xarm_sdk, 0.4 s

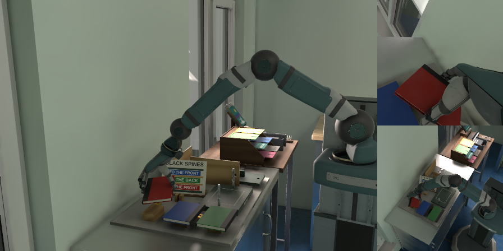R 275 -611 125, -14 8 -99, 44 -89 -13, 96, tips 15 -12 123, 21 104 125, 4 103 125. Base. Camera 1376 192 667, -83 -51 -22, -52 86 -2
arm.set_servo_cartesian([275.3, -610.8, 125.2, -172.4, 4.9, 27.2])
arm.set_gripper_position(850)
arm.move_thumb(15.0, -12.4, 122.8)
arm.move_index(21.0, 104.1, 124.6)
arm.move_middle(3.7, 102.9, 125.2)
base.move(0.0, 0.0, 0.0)

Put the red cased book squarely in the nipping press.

arm.set_servo_cartesian([268.9, -595.2, 131.0, -163.5, 9.6, 43.2])
arm.set_gripper_position(759)
arm.move_thumb(15.1, 20.9, 126.9)
arm.move_index(20.4, 83.5, 128.3)
arm.move_middle(3.9, 88.9, 126.0)
